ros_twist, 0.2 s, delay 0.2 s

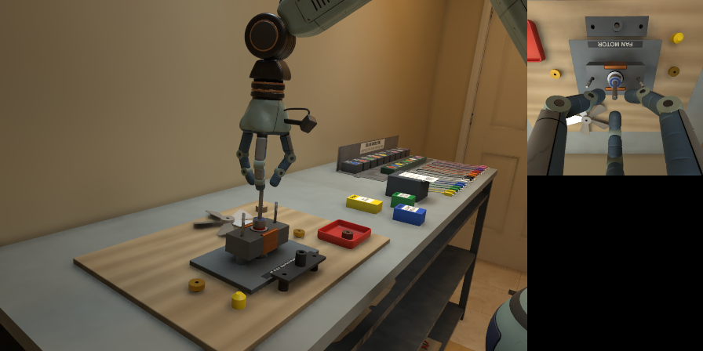R 470 143 176, 0 -1 -100, 50 87 -1, 30, tips 0 -23 146, 20 11 146, -20 11 146. Base. Camera 44 697 353, 59 -77 -24, -78 -62 7

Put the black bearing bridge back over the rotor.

twist: {linear: {x: -0.180, y: 0.008, z: -0.079}, angular: {x: 0.00, y: 0.00, z: 0.00}}
gripper: {position: 0.033}
thumb: {thumb_x: 0.000, thumb_y: 0.000, thumb_z: 0.000}
index: {index_x: 0.000, index_y: 0.000, index_z: 0.000}
middle: {middle_x: 0.000, middle_y: 0.000, middle_z: 0.000}
cmd_vel: {linear: {x: 0.000, y: 0.000}, angular: {z: 0.00}}
